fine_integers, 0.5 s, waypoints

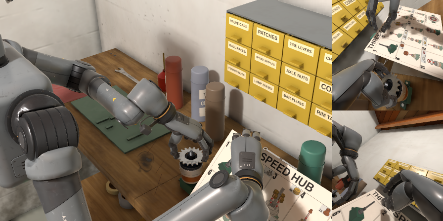R 472 -359 1131, 62 55 -56, 40 39 83, 12, tips 17 32 124, 25 61 124, 6 61 124, -14 61 121. L 442 -197 1029, 6 5 -100, -74 67 -1, 61, tips 17 -12 124, 27 -89 125, 6 -90 125, -14 -43 56. Base. Camera -139 -918 1780, 48 68 -54, 80 -60 -5
47234,-35914,113071,9825,22689,11958,1249,1666,3234,12358,2480,6124,12448,560,6142,12432,-1386,6140,12129,44204,-19694,102913,-12446,27969,346,6142,1681,-1152,12366,2738,-8856,12457,560,-9032,12485,-1361,-4333,5610,0,0,0

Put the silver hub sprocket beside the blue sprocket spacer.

47298,-35838,113099,9825,22691,11955,1251,1709,3186,12331,2490,6151,12488,560,6068,12460,-1394,6133,12131,44204,-19694,102713,-12448,27975,359,4758,1798,-2071,12325,2649,-8179,12475,560,-8861,12485,-1342,-4342,5612,5,4,0
